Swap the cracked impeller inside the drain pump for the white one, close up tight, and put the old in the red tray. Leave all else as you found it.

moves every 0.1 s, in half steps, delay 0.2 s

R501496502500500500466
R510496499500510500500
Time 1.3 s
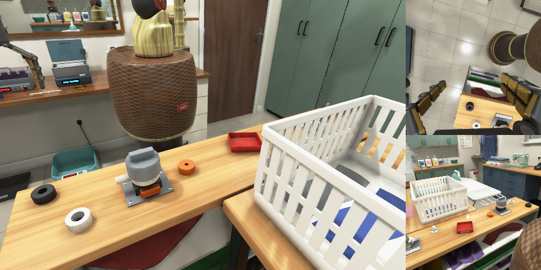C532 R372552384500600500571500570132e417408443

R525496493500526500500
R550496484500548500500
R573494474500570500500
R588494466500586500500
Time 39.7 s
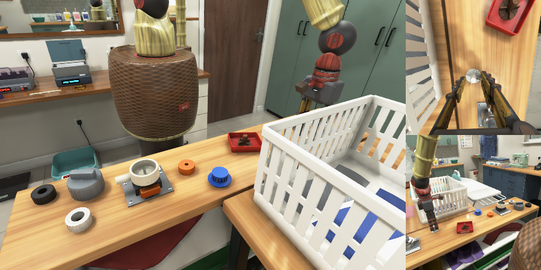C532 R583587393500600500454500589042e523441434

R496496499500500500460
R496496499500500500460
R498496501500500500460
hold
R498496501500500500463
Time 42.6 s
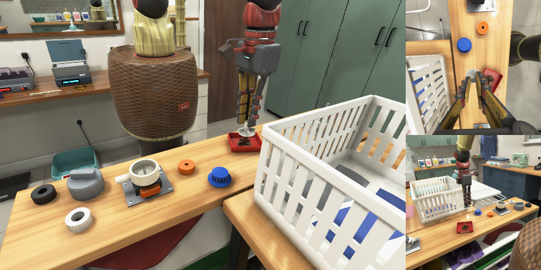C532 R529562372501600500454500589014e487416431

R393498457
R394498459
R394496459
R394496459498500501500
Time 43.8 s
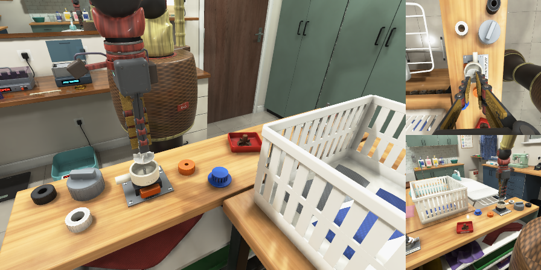C532 R467564347501600500454501589014e458418418

R501512504
hold
hold
hold
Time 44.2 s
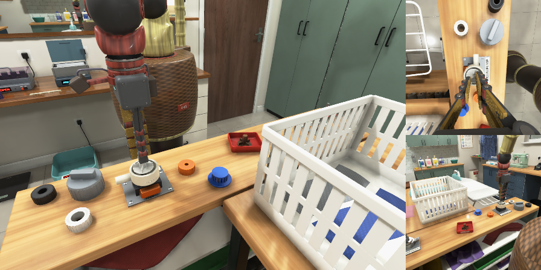C532 R466570346500600499454501589014e458422414

hold
hold
R501496504
R502496506
hold
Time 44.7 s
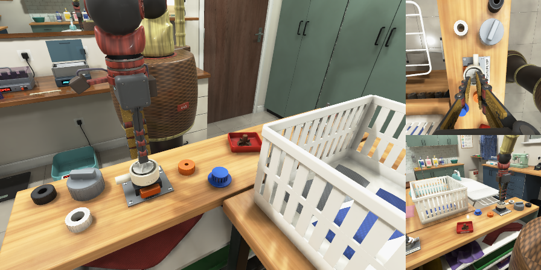C532 R466570346500600499454501589014e458422414

hold
hold
R499502503
R499508503
R499512504
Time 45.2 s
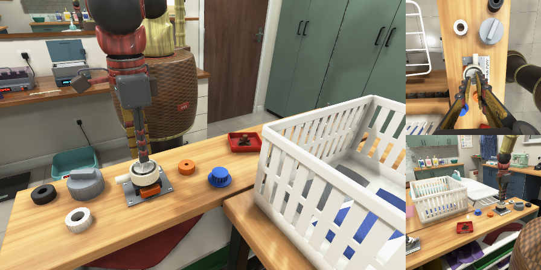C532 R466570346500600499454501589014e458422415

R499512504
R499514504
R499520504
R500522506
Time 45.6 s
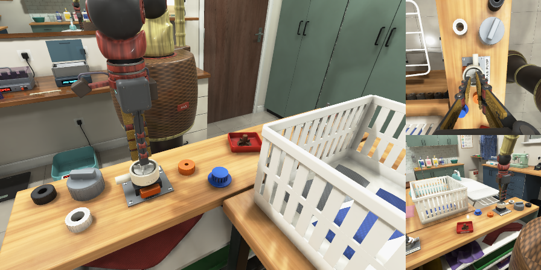C532 R466572346500600499454501589014e458423413

hold
hold
hold
R501520508
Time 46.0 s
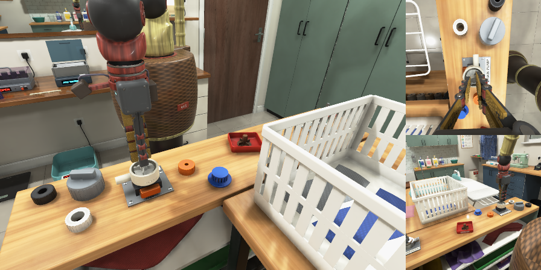C532 R466573346500600499454501589013e458424413

R500526511
R500528511
R501530510
R501530510
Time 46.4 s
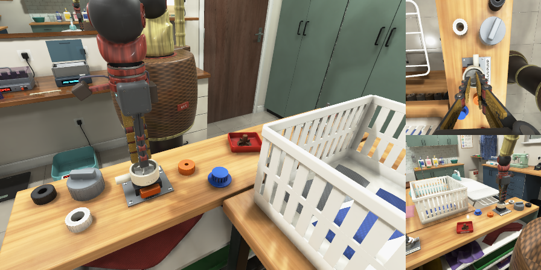C532 R466574346500600499454501589013e458424412

R501528510
R499524509
hold
R500512506
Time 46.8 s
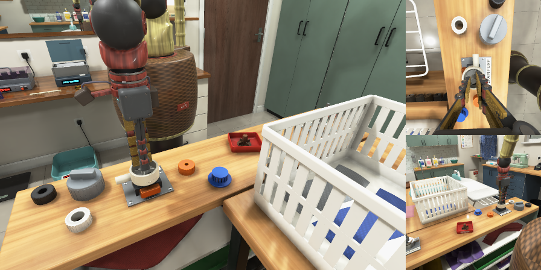C532 R466576346500600499454501589014e458426411

R500504506
R499494504
R499488504
R501486504
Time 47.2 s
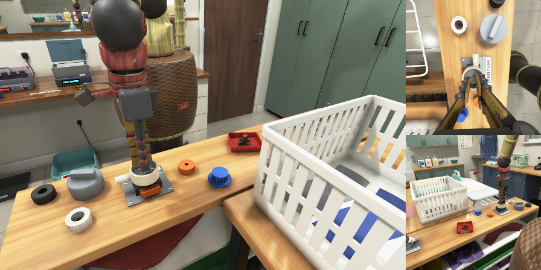C532 R466577346500600499454501589013e458426411

hold
hold
R501486504500500500540
R499486504500500500540
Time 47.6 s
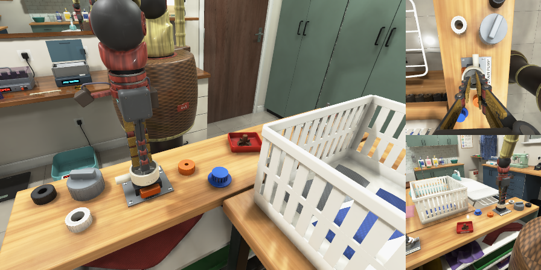C532 R466577346500600499454501589013e458425412

R499486504500500500540
R501486504500500500540
R501494502500500500540
hold
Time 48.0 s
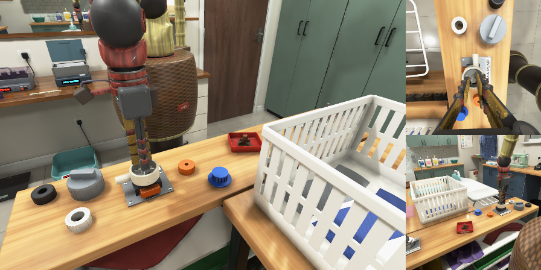C532 R466575347500600499454501589021e458424413

hold
hold
R499496504
hold
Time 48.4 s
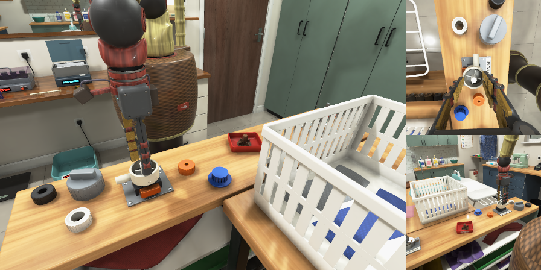C532 R466575346500600499454501589050e458425412

R499486504
R499468503
R507454502
R519450506
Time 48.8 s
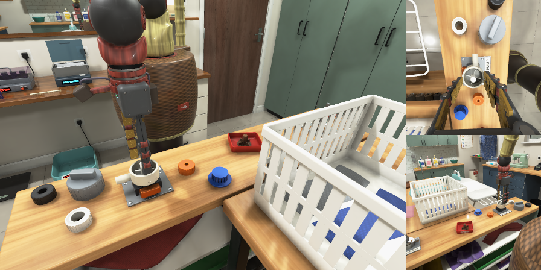C532 R466574346500600499454501589058e458424413

R540462511
R565478511
R585494512
R595498515
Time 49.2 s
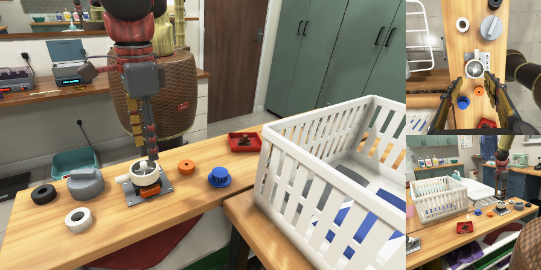C532 R472565347500600499454501589058e459419418

R597498516
R597496516
R593496518
R589496517
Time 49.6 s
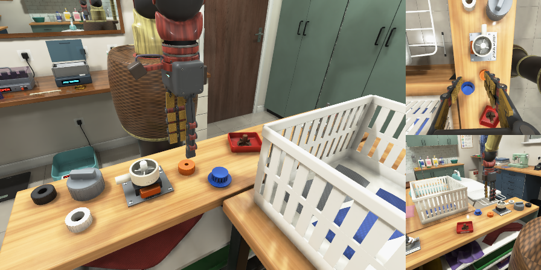C532 R492565350500600499454500589058e469419419

R575514514
R550542510
R526566508
R508572504
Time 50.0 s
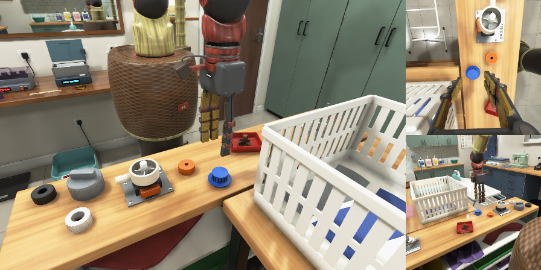C532 R509568353500600499454501589058e479421419

R499554503
R496522501
hold
hold
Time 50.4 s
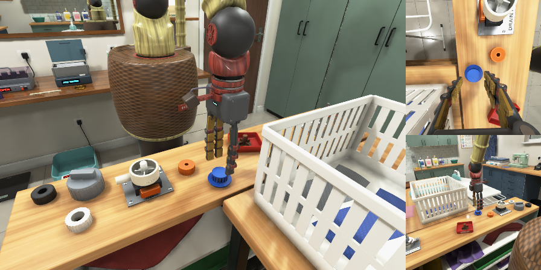C532 R512581353500600500454500589058e483430413

hold
R501514504
R501532504
R499540504
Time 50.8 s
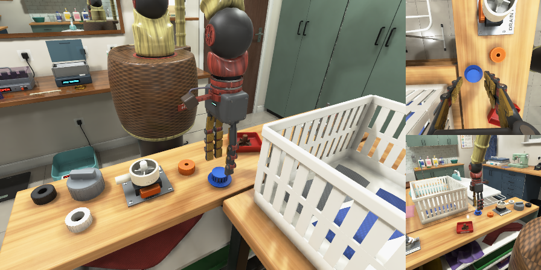C532 R511581353500600499454501589058e483430413

R499534503
R499518503
hold
hold
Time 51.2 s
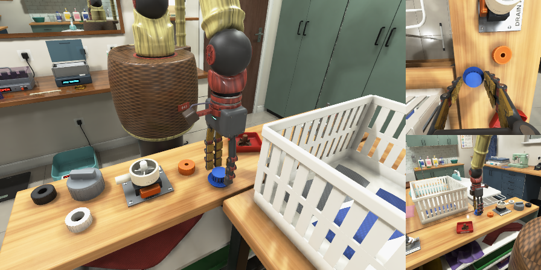C532 R512589353500600500454500589058e484435410

hold
R499496503500500500477
hold
hold
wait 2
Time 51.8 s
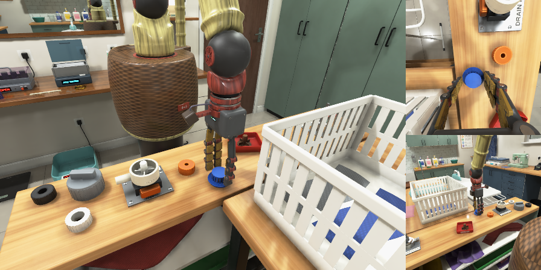C532 R511589353500600499454501589058e484436410

hold
hold
hold
hold
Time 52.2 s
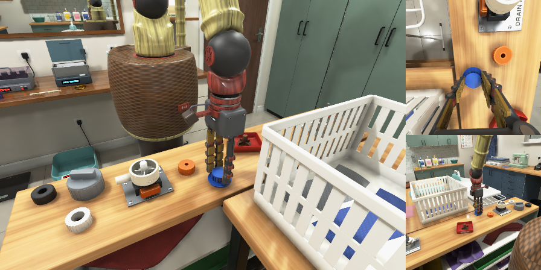C532 R511589353500600499454501589041e484436410

R501498502500500500493
R501496502500500500504
R499484503
R499466503
R499436503
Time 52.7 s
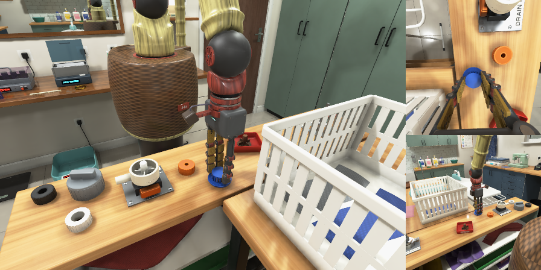C532 R511589353500600500454501589040e485436410

R499412503
R489400500
R472404499
R447428495
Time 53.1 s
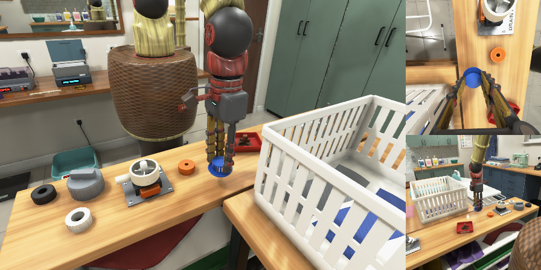C532 R511578353501600499454501589040e482428415

R425454491
R409480488
R402490486
R400498489
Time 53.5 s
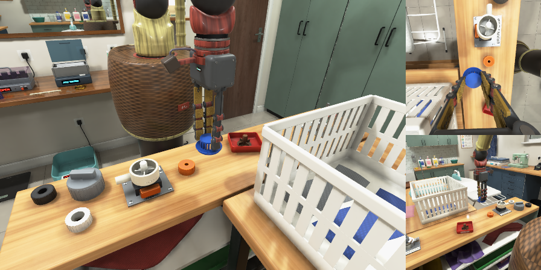C532 R501563352501600499454501589040e474419421

R403498490
R407496491
R416498492
R439514494
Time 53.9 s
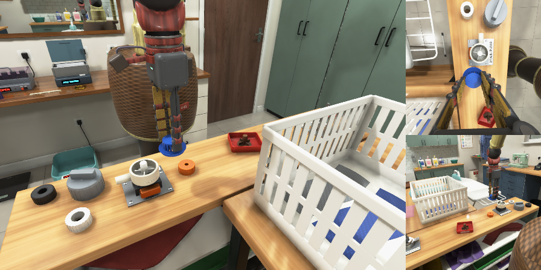C532 R480562349501600500454501589040e464417420

R461534497
R483542500
R496540501
R501522504
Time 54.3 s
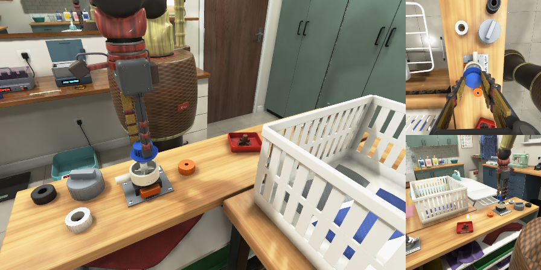C532 R466566347501600500454500589040e458419417

hold
hold
hold
hold
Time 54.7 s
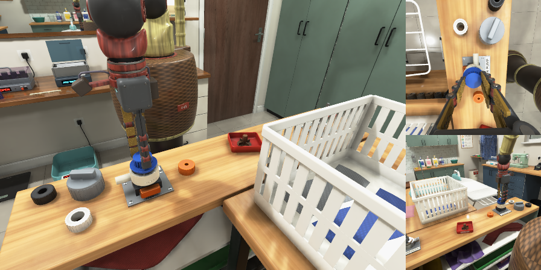C532 R466571346500600500454500589040e458422414

hold
R499500503
R499502504
R499502504
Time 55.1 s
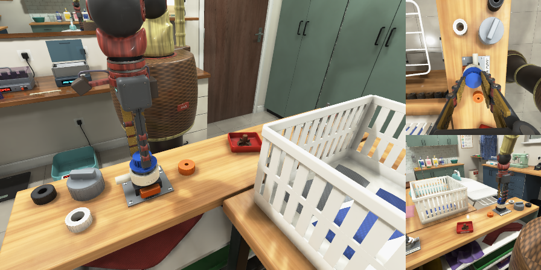C532 R466571346500600500454500589040e458422414

R499502504
R501504502
R501506502
R501504502
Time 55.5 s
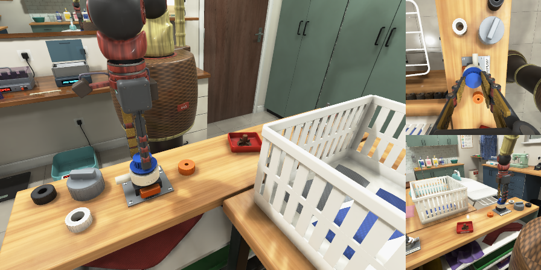C532 R466573347500600500454500589040e458423414

R499502503
hold
R499498504
hold
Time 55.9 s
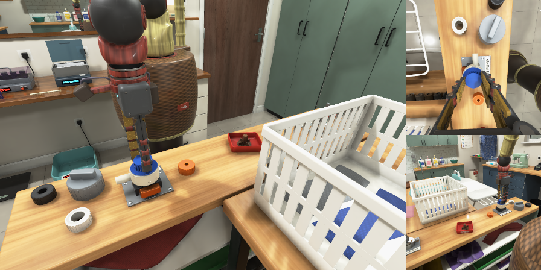C532 R466574346500600500454500589040e458424413

hold
R501498502500500500540
R501498502500500500540
R501498502500500500540
R501498502500500500540
R501498502500500500540
R499496503500500500540
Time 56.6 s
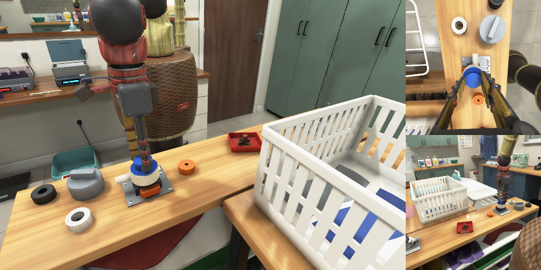C532 R466574347500600500454501589041e458424413

R499496504500500500540
R499496504500500500532
hold
hold
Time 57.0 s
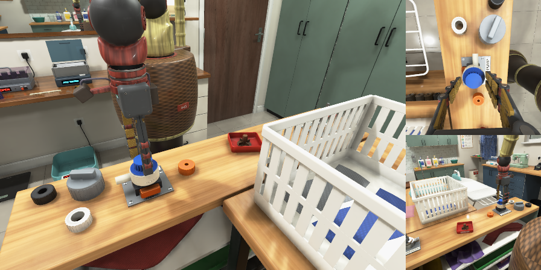C532 R466575347500600500454500589069e458424413

hold
hold
R501486502
R501466502
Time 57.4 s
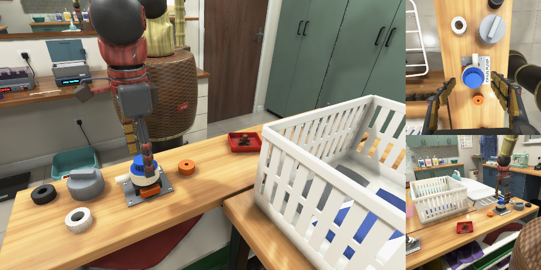C532 R466575347500600500454500589092e458424413

R492450503500498500500
R480446505500494500500
R458458502500488500500
R434476498500482500500
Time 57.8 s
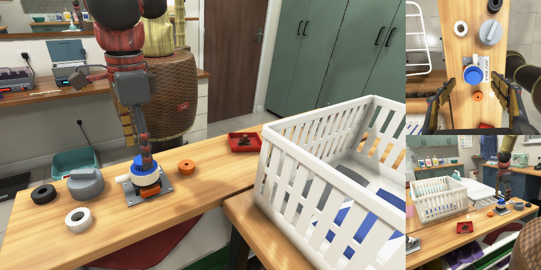C532 R465568347500600500453500588092e457421415

R414494497500478500500
R403498496500476500500
R403498496500474500500
R408496499500474500500
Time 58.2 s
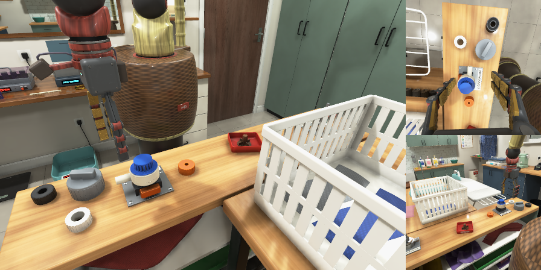C532 R450564346501600500441501581092e451418418

R424508502501480502500
R448530504499486503500
R473548503
R492554501
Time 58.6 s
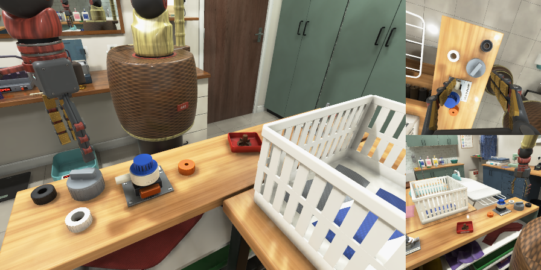C532 R432566345501600500429501570092e441420416

R499540503
R501518504
hold
hold
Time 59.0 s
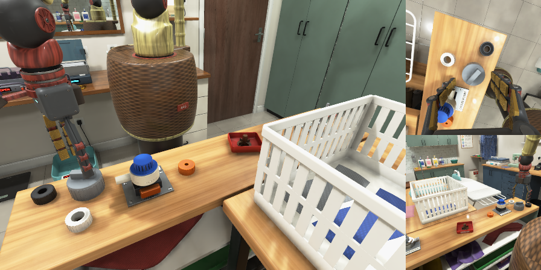C532 R430576344500600500428500569092e439426411

hold
hold
R499514503
R499530503
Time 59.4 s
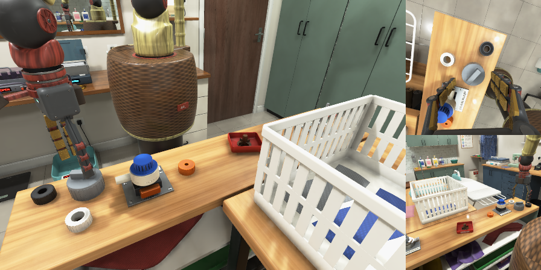C532 R430576345500600500428500569092e439426411

R499542503
R501544502
R501542504
R501534504
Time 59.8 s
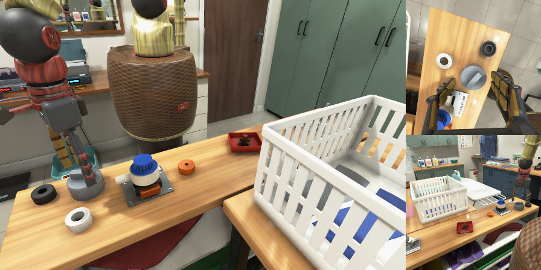C532 R430583344500600500428500569092e438430408

R499516504
R499504504
hold
hold
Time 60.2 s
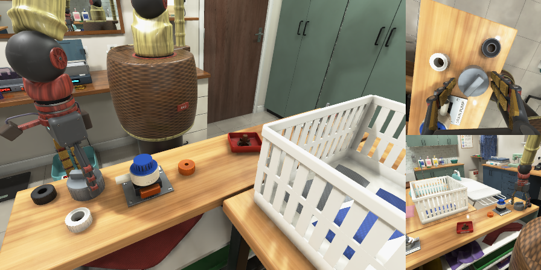C532 R430589345500600500428500569092e438435405

R501496502500498500460
R501496502500498500460
R499496503500500500460
hold
